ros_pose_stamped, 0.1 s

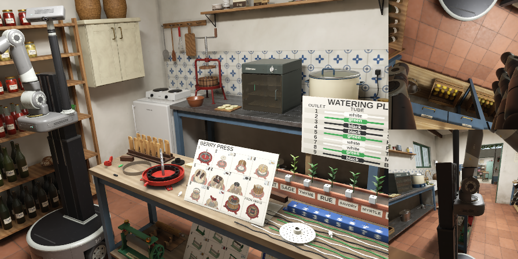R 411 -51 296, 0 0 -100, -17 99 0, 152, tips 0 -92 176, 30 90 178, 0 90 178, -30 90 178. Base. Camera 1268 2024 799, -80 -53 -30, -53 84 -8
pose: {position: {x: 0.4108, y: -0.0507, z: 0.2960}, orientation: {x: 0.087, y: -0.996, z: -0.002, w: 0.001}}
gripper: {position: 0.1523}
thumb: {thumb_x: 0.0000, thumb_y: -0.0924, thumb_z: 0.1760}
index: {index_x: 0.0303, index_y: 0.0902, index_z: 0.1782}
middle: {middle_x: 0.0000, middle_y: 0.0902, middle_z: 0.1782}
ring: {ring_x: -0.0303, ring_y: 0.0902, ring_z: 0.1782}
base: {forward: 0.0000, left: 0.0000, turn_left: 0.000}

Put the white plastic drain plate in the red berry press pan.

pose: {position: {x: 0.4095, y: -0.0500, z: 0.2965}, orientation: {x: 0.086, y: -0.996, z: -0.001, w: 0.002}}
thumb: {thumb_x: 0.0000, thumb_y: -0.0923, thumb_z: 0.1761}
index: {index_x: 0.0303, index_y: 0.0901, index_z: 0.1782}
middle: {middle_x: 0.0000, middle_y: 0.0901, middle_z: 0.1782}
ring: {ring_x: -0.0303, ring_y: 0.0901, ring_z: 0.1782}
base: {forward: 0.0192, left: 0.0002, turn_left: 0.029}
